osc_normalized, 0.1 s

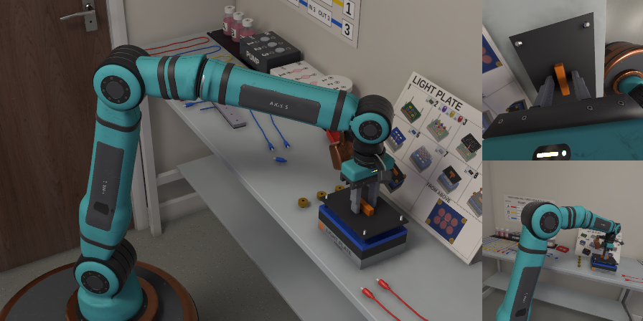R 607 -392 108, 0 0 -100, -99 -11 0, 35. Base. Camera -118 -1504 1110, 30 77 -56, 93 -37 -2

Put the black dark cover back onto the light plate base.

[0.000, 0.000, 0.039, 0.000, 0.000, 0.000, 0.36, 0.000, 0.000, 0.000]
